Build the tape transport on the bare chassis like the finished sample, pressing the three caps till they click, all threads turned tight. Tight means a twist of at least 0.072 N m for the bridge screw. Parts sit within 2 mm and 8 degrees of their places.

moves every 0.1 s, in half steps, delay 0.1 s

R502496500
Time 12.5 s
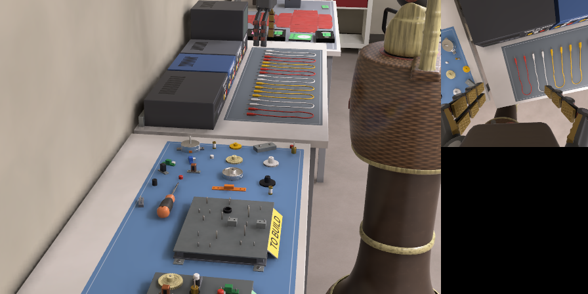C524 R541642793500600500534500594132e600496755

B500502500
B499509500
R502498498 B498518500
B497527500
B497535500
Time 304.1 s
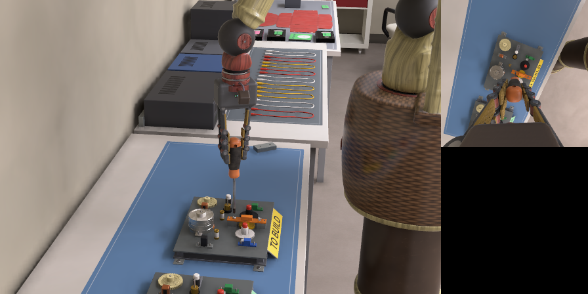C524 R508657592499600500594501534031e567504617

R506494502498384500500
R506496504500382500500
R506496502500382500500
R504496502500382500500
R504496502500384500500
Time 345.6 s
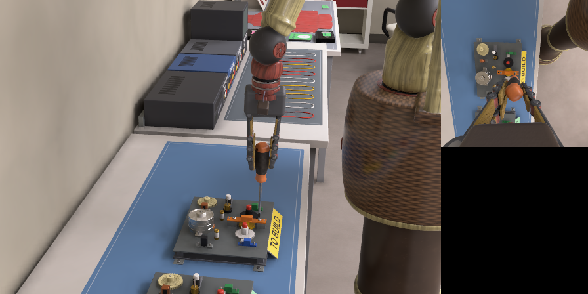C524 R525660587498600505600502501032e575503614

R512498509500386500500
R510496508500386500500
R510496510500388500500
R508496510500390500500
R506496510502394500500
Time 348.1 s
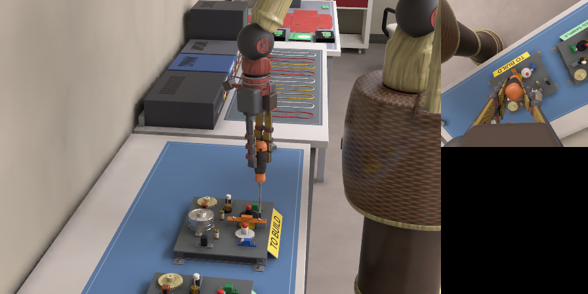C524 R522660591504600499439502420032e572504618

hold
R504498502
R504500502
R504502500
R502504500
R502504502500506500500
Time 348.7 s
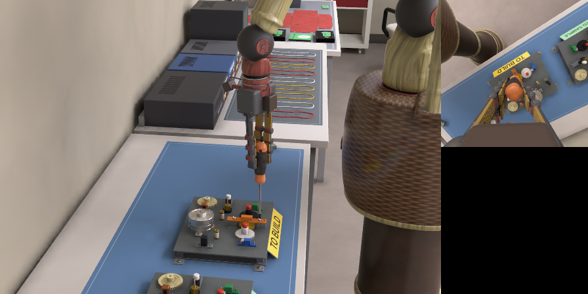C524 R522661591504600499439502421032e572504617

R506502504498542500500
R508502508498582500500
R512502509498608500500
R512502507500618500500
R514502505500622500500
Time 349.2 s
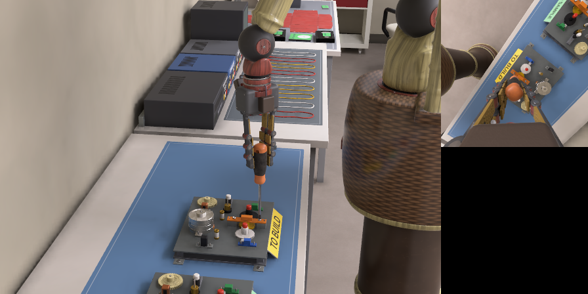C524 R523661592503600496409501459032e572504619

R514502503500622500500
R514502501500618500500
R514502499498614500500
R512502497498612500500
R512502495498610500500
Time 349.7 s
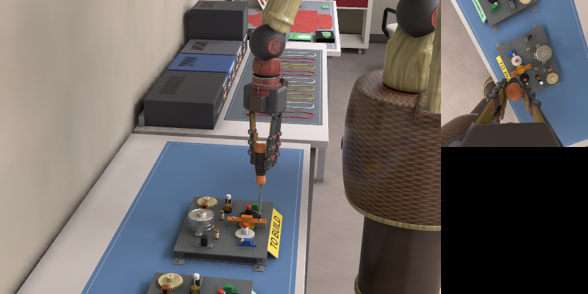C524 R526661592498600496421501561032e574502619

R510502492498608498500
R510502492498606500500
R508502492496606500500
R506502492496608500500
R504502490496608500500
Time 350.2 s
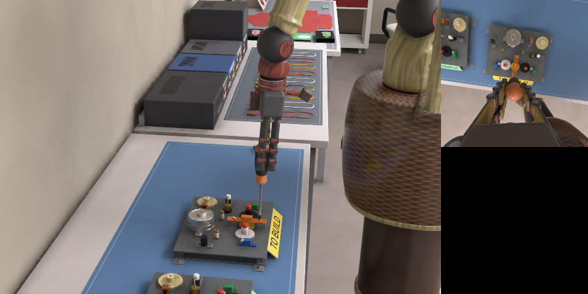C524 R527661590495600500506500600032e576501616

R502502490496608500500
R500502490496610502500
R498502492496616502500
R496502494496620502500
R492502498498622502500
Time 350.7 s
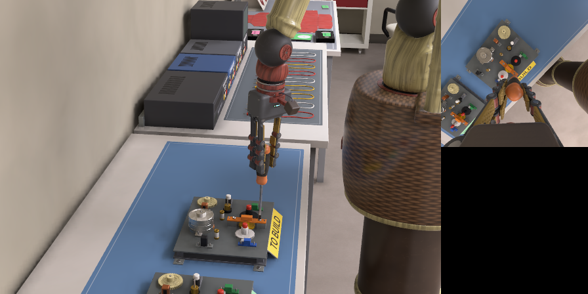C524 R526662588497600504587501549032e575503613

R492502500498622502500
R492502502498622504500
R494502506500618504500
R498502506500584502500
R502502504500538502500
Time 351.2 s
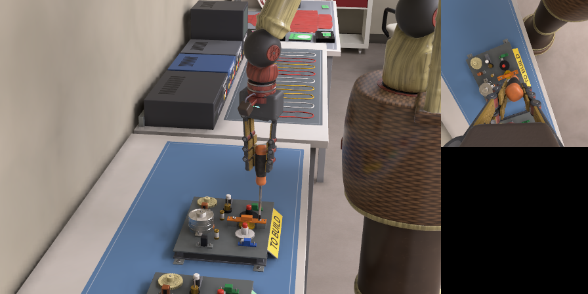C524 R523662587502600504584501445032e573505613

hold
hold
R504494502
R504488502500494500500
R506486502500462500500
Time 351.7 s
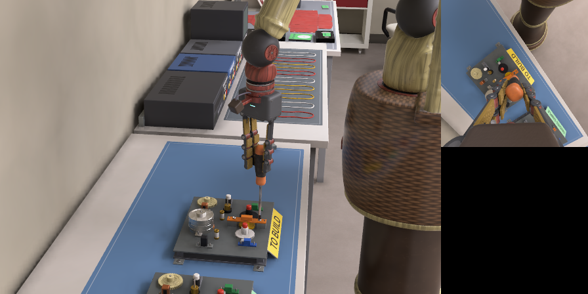C524 R523661587502600504573502432032e573505613

R510490500500426500500
R514494499500400502500
R514496501500388502500
R514496503502384500500
R514498507502382500500
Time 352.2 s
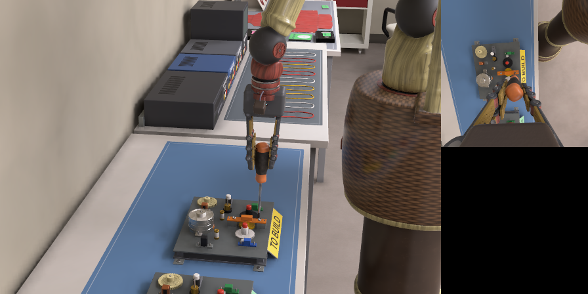C524 R525660587498600504600502493032e576503614

R512496507500382500500
R510496510500384498500
R508496510500386500500
R506498510500390500500
R504496510502392500500
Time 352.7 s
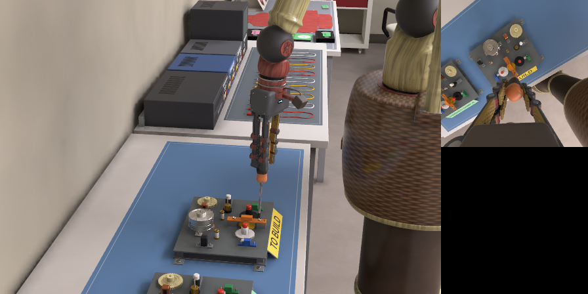C524 R527660589495600501555502584032e577501616

R501496512502392500500
R501496512500392500500
R499496512500392500500
R498496510500396502500
R498498508500406502500
